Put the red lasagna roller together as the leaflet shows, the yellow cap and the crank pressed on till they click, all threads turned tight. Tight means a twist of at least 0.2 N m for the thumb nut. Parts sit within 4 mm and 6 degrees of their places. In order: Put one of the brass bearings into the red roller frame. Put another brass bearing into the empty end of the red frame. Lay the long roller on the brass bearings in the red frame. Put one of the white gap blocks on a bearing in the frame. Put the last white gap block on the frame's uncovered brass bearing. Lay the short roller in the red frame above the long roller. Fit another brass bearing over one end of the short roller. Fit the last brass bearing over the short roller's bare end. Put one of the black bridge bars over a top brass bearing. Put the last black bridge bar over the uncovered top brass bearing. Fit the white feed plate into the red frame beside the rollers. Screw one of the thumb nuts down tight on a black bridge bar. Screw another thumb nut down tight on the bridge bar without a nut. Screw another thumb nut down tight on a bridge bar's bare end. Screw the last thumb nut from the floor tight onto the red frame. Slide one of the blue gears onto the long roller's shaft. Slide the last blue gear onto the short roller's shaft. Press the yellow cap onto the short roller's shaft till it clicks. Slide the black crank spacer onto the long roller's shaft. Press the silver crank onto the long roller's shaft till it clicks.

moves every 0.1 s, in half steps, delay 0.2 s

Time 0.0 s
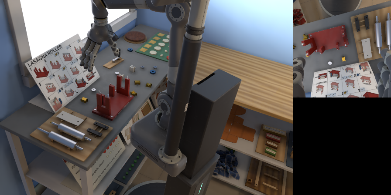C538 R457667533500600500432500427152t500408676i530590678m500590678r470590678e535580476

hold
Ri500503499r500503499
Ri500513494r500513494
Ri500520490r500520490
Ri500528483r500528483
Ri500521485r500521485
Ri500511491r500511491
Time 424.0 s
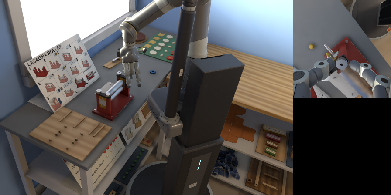C538 R487710570499600502534502406031t500472676i530616665m500526678r470625657e558581534

R500500500500502500500
R500500500500506500500t500506500m500494500
R500500500500512500500t500501499m500494499
R500500500500522500500t500504499m500497499
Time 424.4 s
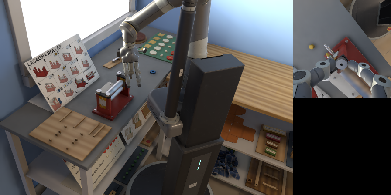C538 R487710570499600502531502405023t500475677i530621661m500521679r470625657e557581533

R500502498500552500500t500507497i500502498m500492497r500496503
R498500500500582500500t500510496i500498502m500488495r500493506
R498500500500592500500t500510496i500494505m500487495r500493506
R498500500500594500500i500492506r500492506
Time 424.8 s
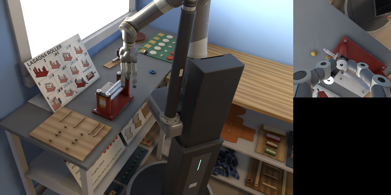C538 R487711570500600502484502401019t500477676i530619662m500519678r470620661e556581533

R500500500500594500500i500492506r500492506
R500500500500592500500i500494504r500492506
R498498500500594500500t500509497i500495504r500492505
R500498500500596500500i500495503r500492505
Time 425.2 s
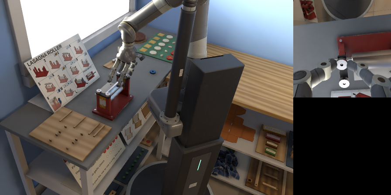C538 R487711570502600502428502430019t500477676i530611668m500519678r470612667e555581533

R500500500500598500500i500495503r500492505
R500500502500598500500r500492505
R500498502500596500500i500496502r500493504
R500498500500598500500
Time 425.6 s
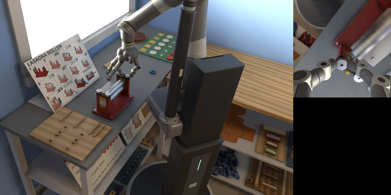C538 R487711570502600500400502499019t500477676i530605672m500519678r470602673e554581534

R500500500500602500500i500496502
R502500500500602500500i500496502
R502498500500602500500
R502498500502602500500
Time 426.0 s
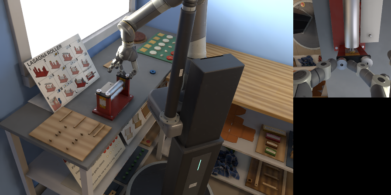C538 R487711570502600498435503576019t500477676i530600674m500519678r470598675e554581534

R502500500502600500500i500497501r500499500
R502498500500598500500
R502498500500598502500
R502500500500598502500i500498501r500497501
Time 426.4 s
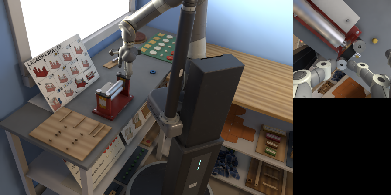C538 R487711570500600498507502600019t500477676i530597676m500519678r470597675e553581532

R502498498500596500500
R502498498500596500500
R500498498500596500500
R500498498500594500500
